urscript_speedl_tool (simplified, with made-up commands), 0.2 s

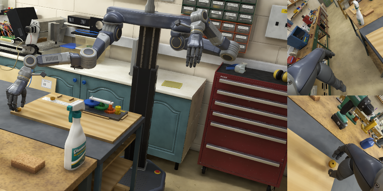R -561 684 1532, 0 100 1, -33 1 -94, 41, tips 15 19 125, 24 74 125, 6 75 125, -10 40 66, -21 39 59. L 265 364 1565, 0 100 0, 16 0 99, 96, tips 15 12 123, 21 -106 124, 4 -106 125, -13 -107 122, -28 -104 102. Base. Camera 724, 4 34 94, 99 -11 0

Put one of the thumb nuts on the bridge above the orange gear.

right: speedl(in_tool([0.000, -0.001, 0.038, 0.00, 0.00, 0.00]), a=5)
right: rq_move(148)
right: set_thumb([0.000, 0.000, 0.000])
right: set_index([0.000, 0.000, 0.000])
right: set_middle([0.000, 0.000, 0.000])
right: set_ring([0.000, 0.000, 0.000])
right: set_little([0.000, 0.000, 0.000])
left: speedl(in_tool([0.000, 0.000, 0.000, 0.00, 0.00, 0.00]), a=5)
left: rq_move(0)
left: set_thumb([0.000, 0.000, 0.000])
left: set_index([0.000, 0.000, 0.000])
left: set_middle([0.000, 0.000, 0.000])
left: set_ring([0.000, 0.000, 0.000])
left: set_little([0.000, 0.000, 0.000])
set_base([0.000, 0.000, 0.00])
